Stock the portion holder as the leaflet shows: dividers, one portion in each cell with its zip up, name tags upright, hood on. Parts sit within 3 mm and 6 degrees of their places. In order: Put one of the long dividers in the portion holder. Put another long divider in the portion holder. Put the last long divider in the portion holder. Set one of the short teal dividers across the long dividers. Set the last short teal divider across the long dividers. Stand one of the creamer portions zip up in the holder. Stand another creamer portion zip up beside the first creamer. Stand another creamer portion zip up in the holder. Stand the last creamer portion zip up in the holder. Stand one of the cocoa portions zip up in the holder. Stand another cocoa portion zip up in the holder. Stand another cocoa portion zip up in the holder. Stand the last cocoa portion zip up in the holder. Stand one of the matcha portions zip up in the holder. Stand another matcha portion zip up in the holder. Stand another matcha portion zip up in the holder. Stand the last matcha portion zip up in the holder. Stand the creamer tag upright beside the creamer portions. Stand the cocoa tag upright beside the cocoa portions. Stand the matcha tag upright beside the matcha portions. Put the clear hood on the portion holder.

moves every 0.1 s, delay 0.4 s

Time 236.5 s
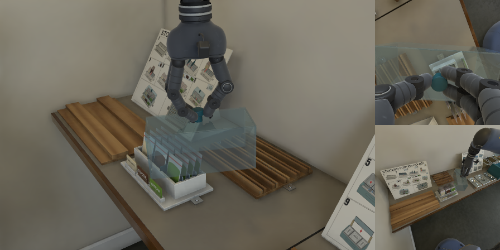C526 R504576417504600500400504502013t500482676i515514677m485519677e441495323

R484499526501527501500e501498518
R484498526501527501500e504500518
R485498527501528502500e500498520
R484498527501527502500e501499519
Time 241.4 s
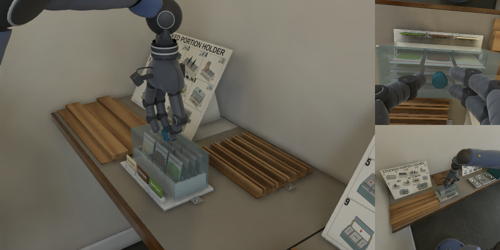C526 R487596442499600503445497583034t500472676i515528678m485528678e452501332

R495482499
hold
hold
hold
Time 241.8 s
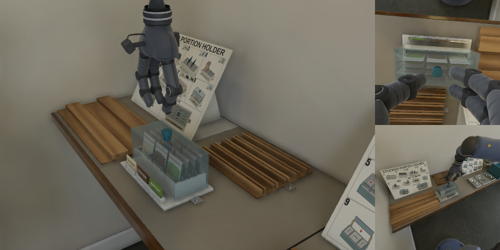C526 R483577440500600504445497583034t500472676i515528678m485528678e441493331

hold
hold
hold
hold
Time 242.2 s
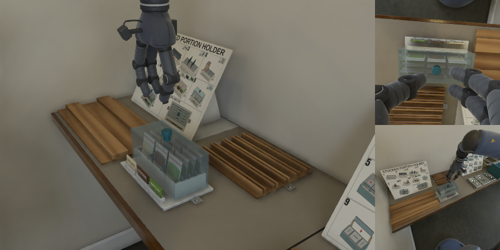C526 R483575440499600503445497583034t500472676i515528678m485528678e440492332

hold
hold
hold
hold
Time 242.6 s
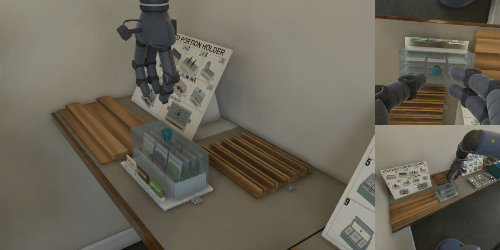C526 R483575440499600503445497583034t500472676i515528678m485528678e440492333

hold
hold
hold
hold
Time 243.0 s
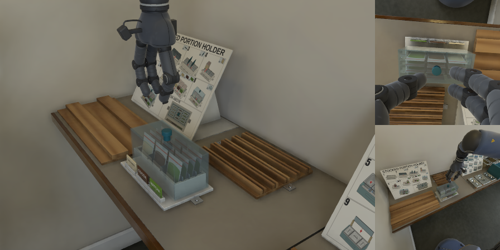C526 R483575440499600503445497583034t500472676i515528678m485528678e440492333

done
